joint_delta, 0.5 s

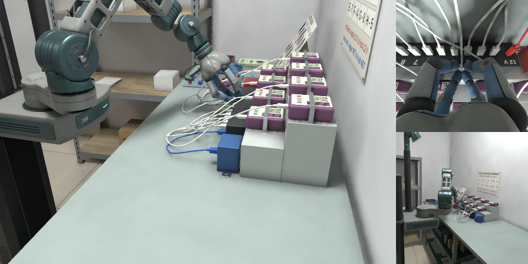R joints 30 -97 36 102 37 20 0, 557 270 892, 62 3 -79, 53 73 44, 13, tips 0 -22 157, 19 0 157, 0 10 159, -10 0 159. Torso joints 571. Base. Camera 743 -795 1276, -26 86 -44, 96 28 -1

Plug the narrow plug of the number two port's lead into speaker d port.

R500502502499498500500487t500507497i490500495m500484491r515500492 B500500500
